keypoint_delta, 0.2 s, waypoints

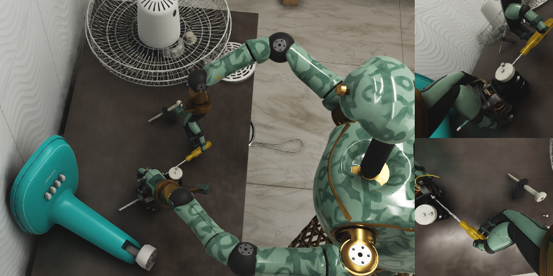R 29 1567 883, 35 62 -70, -43 77 47, 10, tips 13 26 105, 18 49 106, 4 49 105. L -88 1567 762, -12 99 12, 61 17 -78, 71, tips 4 1 104, 19 -84 106, 3 -81 105. Camera 1615, 3 86 50, 100 -3 0

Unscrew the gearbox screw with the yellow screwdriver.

R521470474457570553460543551t503518494i499487495m500495498 L501504501491498512510503489t511452490i498531502m500517499
